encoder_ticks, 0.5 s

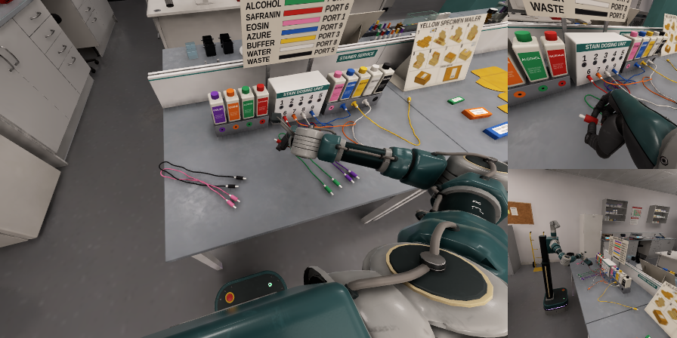R joints 47 66 -67 120 23 -68 119, 539 -237 894, 34 33 -88, 69 -72 -1, 2, tips 17 35 105, 18 58 107, 7 46 62, -10 43 56, -22 42 51. Torso joints 703. Base. Head -15 56. Camera 121 -23 1412, 54 -14 -83, -26 -97 0
2582,2800,1287,3412,2315,1271,3402,2,17,35,105,18,58,107,7,46,62,-10,43,56,-22,42,51,703,0,0,2048,1877,2686

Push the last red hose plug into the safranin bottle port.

2617,2530,1316,3207,2234,930,3609,0,19,50,97,22,43,98,7,46,62,-10,43,56,-21,41,51,703,0,0,2048,1877,2686
